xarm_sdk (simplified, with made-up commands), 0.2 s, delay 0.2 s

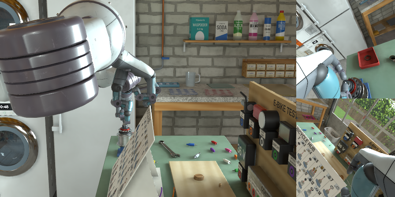R 541 -101 351, 0 -1 -100, 98 20 0, 25, tips 24 26 133, 25 90 135, 9 54 93. L 579 468 141, -1 0 -100, 18 -98 0, 2, tips 25 -40 133, 27 -72 136, 9 -54 88. Base. Camera 389 -1052 584, 19 96 -21, 98 -19 1
right.set_servo_cartesian([540.9, -101.0, 350.6, -179.8, 0.3, 101.3])
right.set_gripper_position(180)
right.move_thumb(23.6, 26.3, 132.9)
right.move_index(24.8, 89.7, 135.1)
right.move_middle(8.7, 54.2, 92.7)
left.set_servo_cartesian([578.8, 467.6, 141.0, -179.9, 0.4, 10.5])
left.set_gripper_position(17)
left.move_thumb(24.6, -40.4, 133.1)
left.move_index(27.3, -71.8, 135.7)
left.move_middle(9.0, -54.4, 87.6)
base.move(0.0, 0.0, 0.0)

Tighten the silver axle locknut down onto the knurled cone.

right.set_servo_cartesian([541.0, -101.2, 350.1, -179.7, 0.2, 101.3])
right.set_gripper_position(181)
right.move_thumb(23.7, 26.4, 132.8)
right.move_index(25.0, 89.5, 135.6)
right.move_middle(8.7, 54.5, 92.7)
left.set_servo_cartesian([580.4, 468.1, 139.7, -180.2, 0.7, -2.9])
left.set_gripper_position(0)
left.move_thumb(27.8, -66.7, 118.6)
left.move_index(31.9, -46.8, 119.6)
left.move_middle(9.0, -54.4, 82.1)
